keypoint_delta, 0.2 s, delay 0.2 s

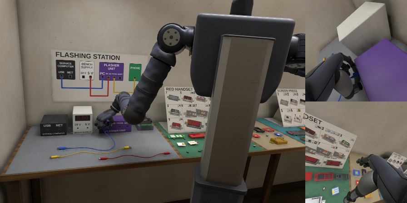R 500 224 1203, 0 100 0, 18 0 98, 96, tips 15 -12 123, 21 106 124, 4 106 125, -13 107 122, -28 104 102. L -236 508 1134, 0 100 3, 96 -1 30, 5, tips 18 -32 107, 20 -59 108, 6 -46 63, -10 -43 56, -22 -41 51. Base. Camera 1341, 2 27 96, 100 -8 0

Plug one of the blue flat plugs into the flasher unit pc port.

R499500501501501500501501500 L498499506495501499504501502t504486493i501514490m500500500r500500500l501500501 B500500500
